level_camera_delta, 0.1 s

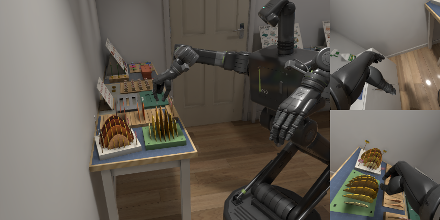R -45 439 1138, -15 99 -3, -99 -15 -2, 3, tips 15 33 124, 16 60 126, 7 43 69, -10 41 62, -22 40 55. L 341 399 709, 0 100 0, 87 0 49, 96, tips 15 12 123, 21 -106 124, 4 -106 125, -13 -107 122, -28 -104 102. Base. Camera 629, -2 40 92, 100 5 0

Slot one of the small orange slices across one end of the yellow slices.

R498501544500499501501t500500500i500500500m500501502r500500502l500500502 L500500500500500500500 B500500500
